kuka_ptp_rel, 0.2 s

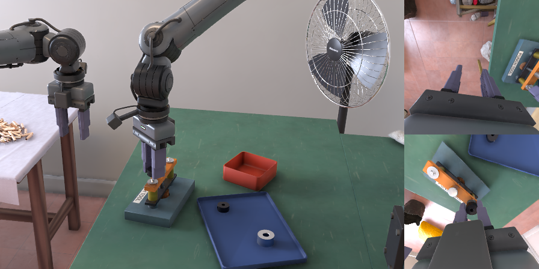R joints 64 8 -131 98 -48 -31 -147, 233 -55 120, 0 0 -100, -58 -81 0, 26. L joints -15 6 -6 104 -68 -85 -104, 284 168 153, 0 0 -100, 0 -100 0, 44. Torso joints 698. Base. Camera -756 -457 702, 87 26 -42, 30 -95 3

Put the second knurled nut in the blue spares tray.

R: PTP_REL {A1 -2.02, A2 4.73, A3 3.72, A4 1.89, A5 -2.03, A6 -2.67, A7 14.27}
R: GRIP(16.3)
